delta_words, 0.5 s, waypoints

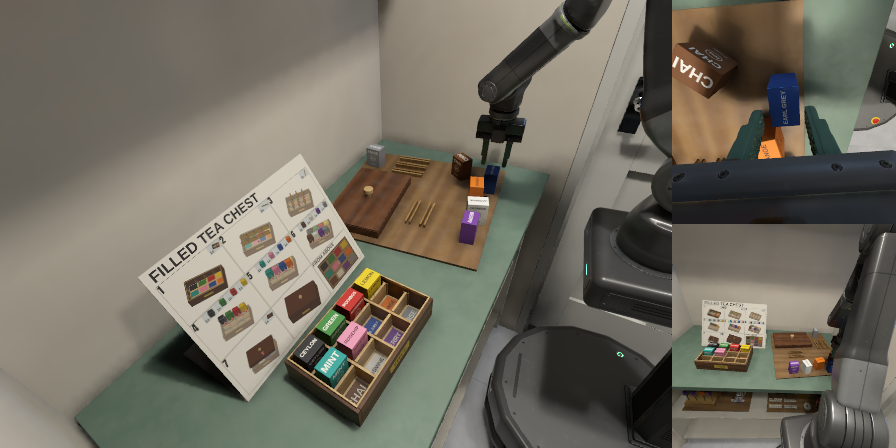R 376 563 888, 0 100 0, 90 0 -44, 42. Base. Camera 667, -7 64 77, 99 11 0

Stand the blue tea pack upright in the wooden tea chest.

R down 24 cw 1 open 9 B500500500
